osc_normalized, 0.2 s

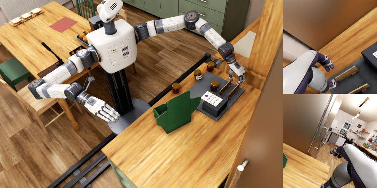R 590 -301 352, 42 37 -83, 84 19 51, 96, tips 15 -12 123, 21 106 124, 4 106 125, -13 107 122, -28 104 102. L 685 503 138, 0 0 -100, -98 -21 0, 26, tips 15 -26 125, 24 -68 126, 7 -67 125, -10 -41 66, -22 -39 60. Base. Camera 1327 -473 1288, -60 29 -74, 54 83 -12

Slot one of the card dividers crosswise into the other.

[0.000, 0.000, 0.000, 0.000, 0.000, 0.000, -1.00, 0.000, 0.000, 0.000, 0.000, 0.000, 0.000, 0.000, 0.000, 0.000, 0.000, 0.000, 0.000, 0.000, 0.000, 0.000, 0.016, 0.011, -0.169, 0.000, 0.000, 0.000, 0.57, 0.003, -0.031, -0.003, -0.006, 0.022, -0.002, 0.000, 0.019, -0.004, 0.000, 0.000, 0.000, 0.000, 0.000, 0.000, 0.000, 0.000, 0.000]
